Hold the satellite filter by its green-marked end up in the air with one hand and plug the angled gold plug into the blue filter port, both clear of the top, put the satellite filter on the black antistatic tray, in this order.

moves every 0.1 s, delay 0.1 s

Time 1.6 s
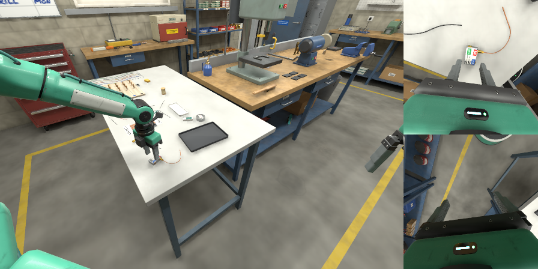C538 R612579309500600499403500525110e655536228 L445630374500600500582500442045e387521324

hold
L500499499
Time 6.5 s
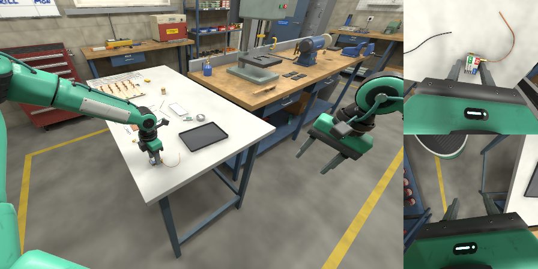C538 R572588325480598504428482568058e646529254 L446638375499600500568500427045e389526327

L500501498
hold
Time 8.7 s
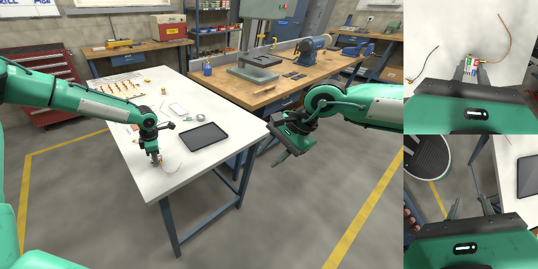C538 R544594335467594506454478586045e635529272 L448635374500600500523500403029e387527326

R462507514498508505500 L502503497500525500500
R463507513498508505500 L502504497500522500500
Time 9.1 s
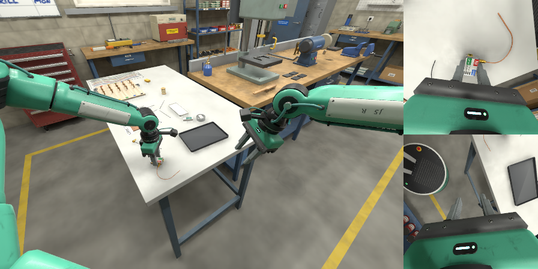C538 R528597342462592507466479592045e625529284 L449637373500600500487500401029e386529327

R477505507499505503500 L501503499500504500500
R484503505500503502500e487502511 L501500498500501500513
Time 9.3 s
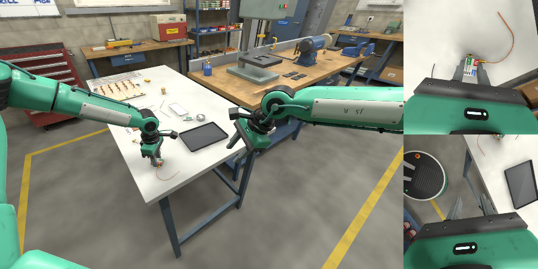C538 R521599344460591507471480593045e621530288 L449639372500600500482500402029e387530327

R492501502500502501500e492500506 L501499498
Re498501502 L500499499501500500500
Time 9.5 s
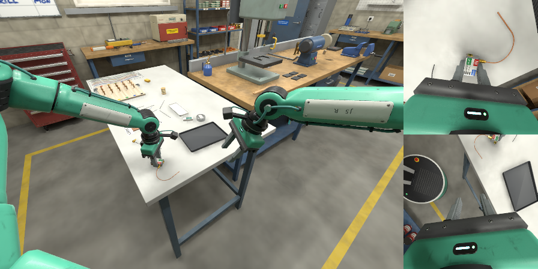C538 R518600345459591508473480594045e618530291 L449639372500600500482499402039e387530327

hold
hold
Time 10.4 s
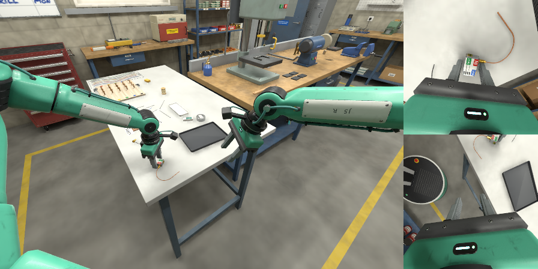C538 R518599345459591508473480594045e617530291 L449639372500600500482500402042e387530327

hold
hold
R492500502499503502500 L499488500
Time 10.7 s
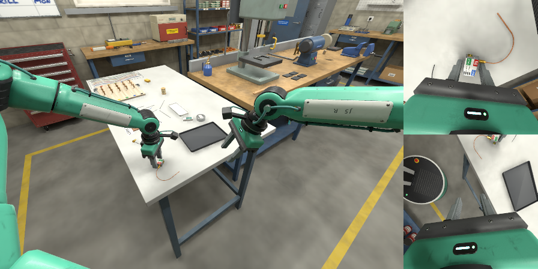C538 R518599345459591508473480594045e617530291 L449639372500600500482500402042e387530327

R481502506498506504500 L497476503500498500500
R468505511497508505500 L492468510500490501500
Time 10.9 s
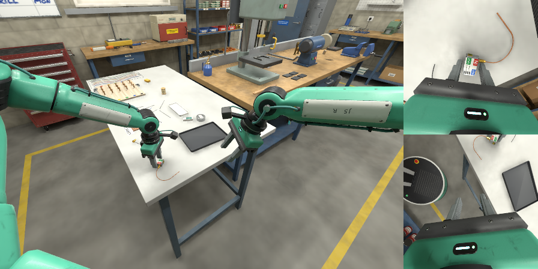C538 R517599346458590508475480595045e616530292 L449637373500600500482500402042e386529327

R457508515496509506500e468508523 L487466518500482501495
R452510518496509506500e461509525 L482471524501477501500
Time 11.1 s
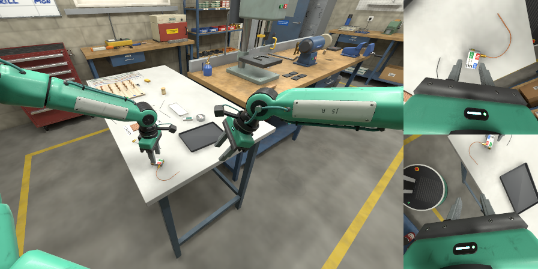C538 R510601348455589509482482597045e612531296 L447630375499600500489500401042e385526325

R449511519496509506500 L479478528501474501495
R448513518496509506500 L477485529501472501500
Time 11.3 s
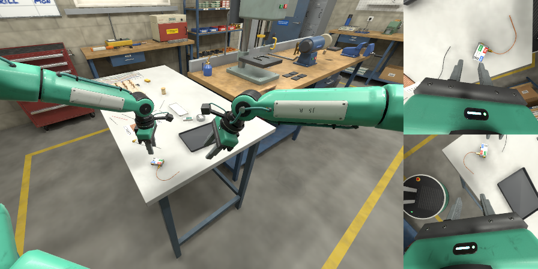C538 R500603353452587509489484598045e604533301 L443623380499600501506501400037e384524323

R450513518497509506500 L478490529501472501495
R450514518497508506500 L478495530501472501500
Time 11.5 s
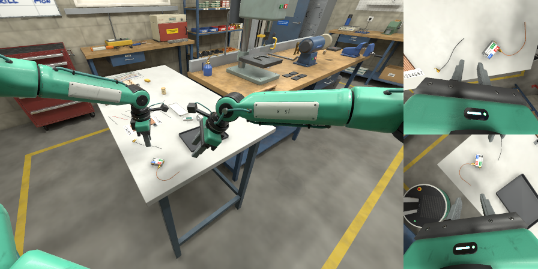C538 R488606357449585509496488599045e594536306 L438620387498600501527501404032e384523323

R450516518496508506500 L478499530501472501500
R451519518496508506500e451524514 L478505529502471501500
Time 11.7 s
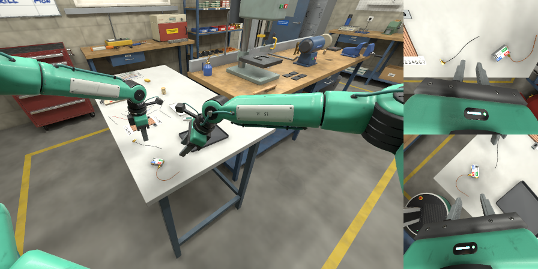C538 R477609361446584510503490599045e585541310 L433619394498600501547502412027e386523324

R453521518496508505500e452526510 L479510527502472501500
R459524515497507505500e458531507 L481514524502474501500
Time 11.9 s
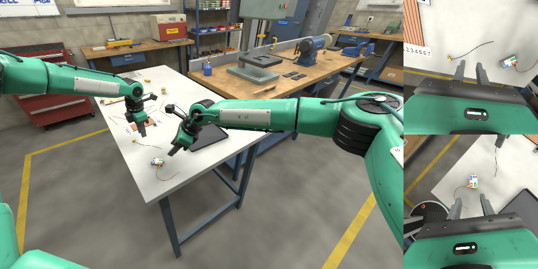C538 R466614365443582510509495599045e575545313 L428620400497600501565503424027e388525325

R467525512498506504500e464530504 L485518519502478501500
R480523508499504503500e475526502 L492520512501486500500
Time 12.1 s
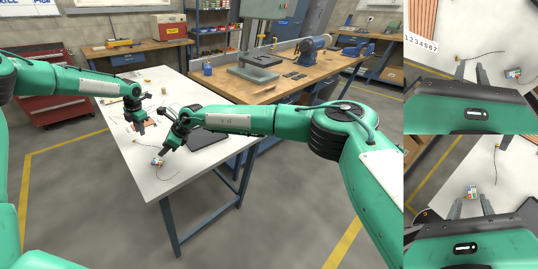C538 R457619369441580510515498599045e565551314 L424623406496600502579504439027e390527328

R490520503e484519501 L496518506501492500500
R497511500e492512500 L498510501e508506506
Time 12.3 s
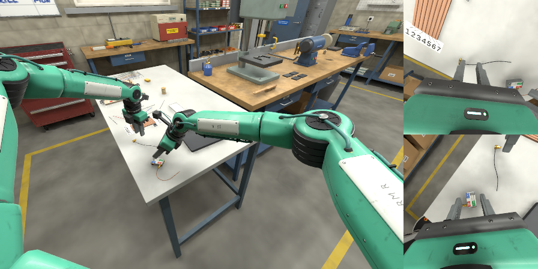C538 R451625371440579511518500598045e560557315 L422628409496600502586505449027e392531330

Le506501504
hold
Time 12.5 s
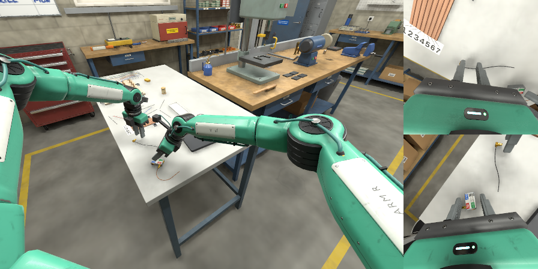C538 R450628371439579511518500598045e558559314 L421631410496600502587505452027e393531331

hold
R501503498 L495501497500499500500
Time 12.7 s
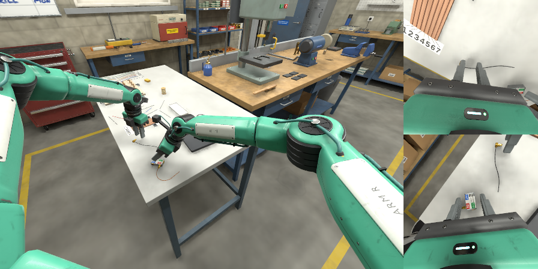C538 R450628372439579511518500598045e558559315 L421631410495600503587505452027e393531331

R501507497 L490502494500498500500
R501510495 L485504491500498500500
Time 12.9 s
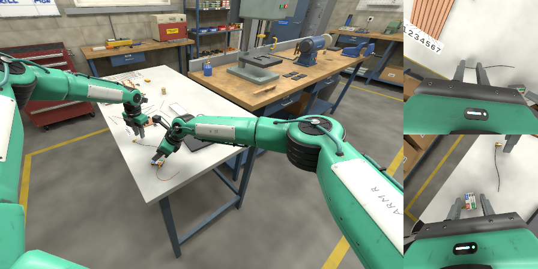C538 R450628371439579512518500598045e558559315 L420632410495600502588505452027e393531331

R501512495 L482507490500498500500
R501511496 L486509492
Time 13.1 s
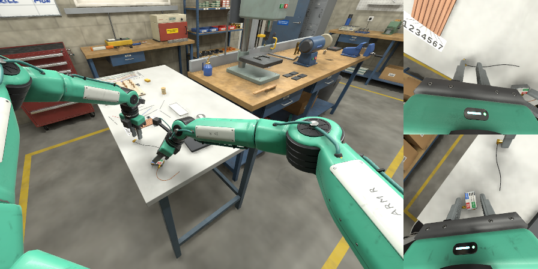C538 R450631371439579511518500598045e558560315 L417633408495600502588505454027e390532330

R501509498 L491508495
R501507499 L497504497
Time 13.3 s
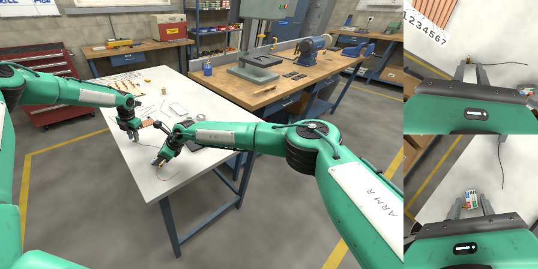C538 R450634370439579511518500598045e559562315 L413635407496600502589505455027e388533329

R501506499
hold
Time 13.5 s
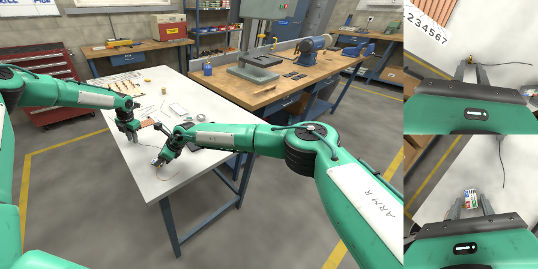C538 R451636370439579511518500598045e558563315 L412636406496600502589505455027e388533328

R501499498500500500500
hold
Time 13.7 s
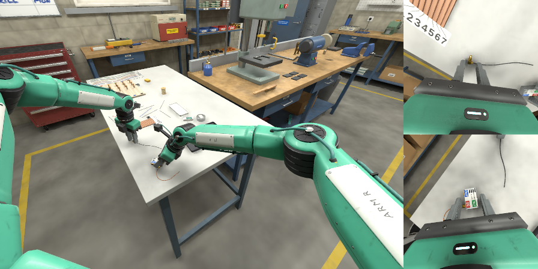C538 R450637370439579511518500598045e558564315 L412636406495600502589505455027e388533328

hold
R500499499 L500502499501501500500
R500499500 L500505500501503500500e508501505
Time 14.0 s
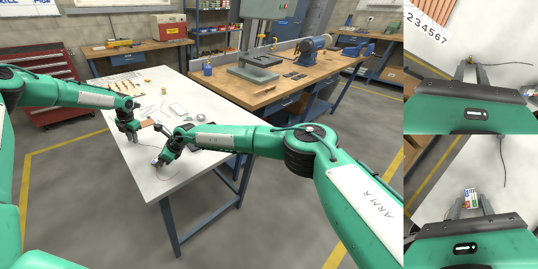C538 R451637370439579511518500598045e558564315 L412636406495600502589505455027e388533328

L500506499500503501500e510501506
R501499499500500500460 L500503499500502501473e508502505
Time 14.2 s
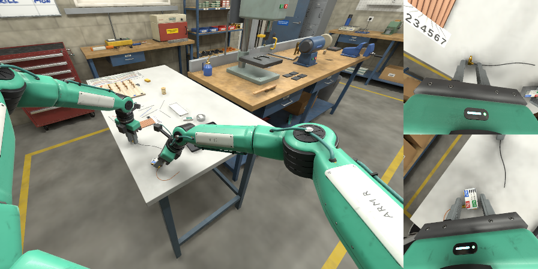C538 R450637370439579511518500598045e558564315 L412638406496600503588505453027e389533329

R501499499500500500460 L500502498500501500500e505503504
R500499499500500500467
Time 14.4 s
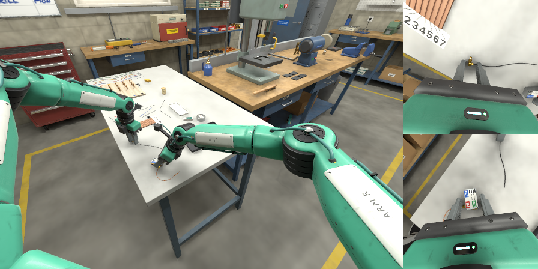C538 R450636370439579511518500598033e558564315 L412638407495600503587506451021e390532330

L500502499
hold
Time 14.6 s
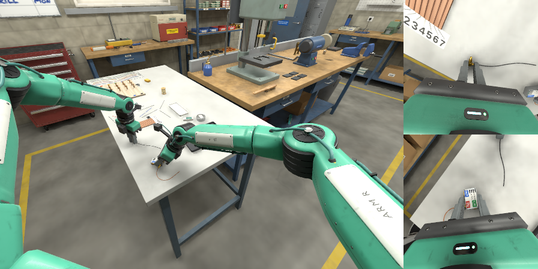C538 R450637371439579511518500598031e557564315 L412638407495600503587506451013e390532330

hold
R501498499 L500500498
R501493499 L501492497
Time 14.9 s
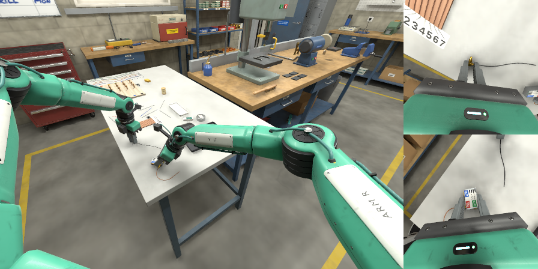C538 R450637371439579511518500598031e557564315 L412638407495600503587505451013e390532330

R501485499 L502480494500500499500
R500477498500500501500 L507465486498498495500
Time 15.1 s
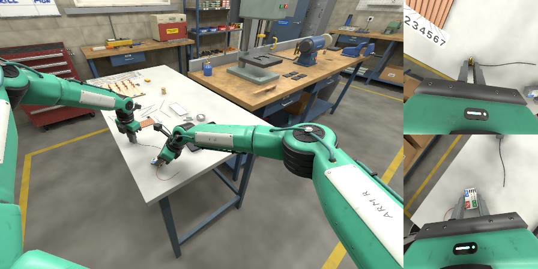C538 R450636370439579511518500598031e558564314 L412637406495600503587506451013e390531329

R500470498501501503500 L511456477497497490500
R499467498502501505500 L515455470496496486500
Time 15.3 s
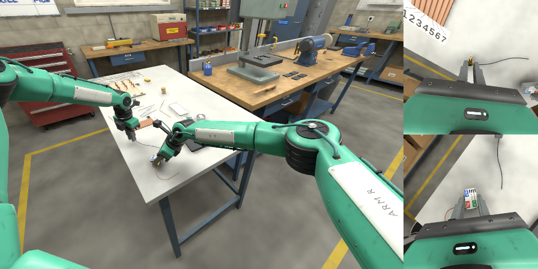C538 R450631370439578511518500598031e559561314 L413630404499600502588502452013e386528325

R499466499502501508500 L518457465495495484500
R498466500502501510500 L520460463494495482500
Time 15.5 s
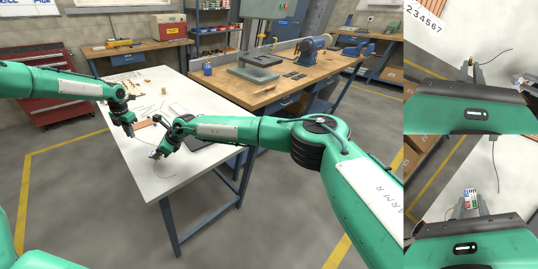C538 R450624371436576513519499598031e561557315 L416621398509600500589492455013e380524320

R497467500502502511500 L522462461493496481500
R496470500503502513500 L522465459492495481500
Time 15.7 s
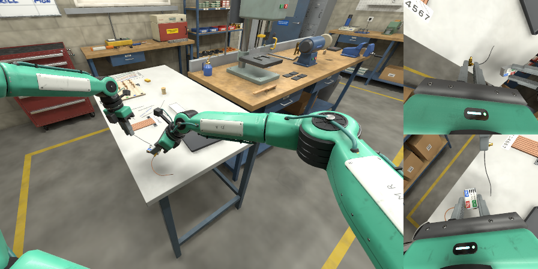C538 R449617371431571515520499598031e565556315 L421612390522598496588479459013e372524312

R497472500503502514500 L523467458492495481500
R498476500503502514500 L525468458491495480500
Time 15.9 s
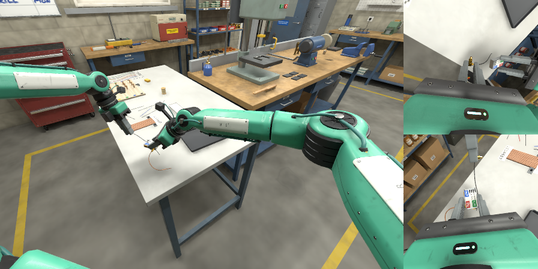C538 R448610371425564517522499598031e568556314 L425605382535593492586464463013e365525306

R498481501503502513500 L527471459490495480500
R498488500502501511500 L526477464490496481500
